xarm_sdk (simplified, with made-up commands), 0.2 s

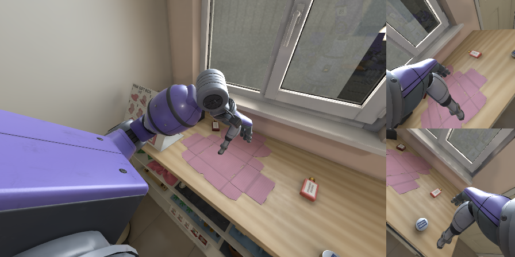R 436 -204 1113, 0 0 -100, 97 26 0, 96, tips 15 -12 123, 21 106 124, 4 106 125, -13 107 122. L 436 197 1112, -1 0 -100, -97 26 1, 96, tips 15 12 123, 21 -106 124, 4 -106 125, -13 -107 122. Base. Head 45 36. Camera 104 61 1417, 58 57 -59, 70 -71 0
right.set_servo_cartesian([436.1, -204.0, 1112.9, -179.9, 0.1, 104.8])
right.set_gripper_position(850)
right.move_thumb(15.0, -12.0, 123.1)
right.move_index(21.1, 105.6, 124.2)
right.move_middle(4.0, 106.3, 125.3)
right.move_ring(-12.5, 106.7, 121.6)
left.set_servo_cartesian([435.9, 196.8, 1111.5, 179.7, -0.1, -104.9])
left.set_gripper_position(850)
left.move_thumb(15.0, 12.0, 123.1)
left.move_index(21.1, -105.7, 124.2)
left.move_middle(4.0, -106.2, 125.3)
left.move_ring(-12.5, -106.9, 121.5)
base.move(0.0, 0.0, 0.0)
head.move(44.6, 35.9)

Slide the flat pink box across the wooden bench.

right.set_servo_cartesian([435.4, -203.7, 1113.2, -179.9, 0.1, 104.8])
right.move_thumb(14.9, -12.0, 123.1)
left.set_servo_cartesian([435.3, 197.1, 1111.4, 179.7, -0.1, -104.9])
base.move(2.5, 29.7, 0.6)
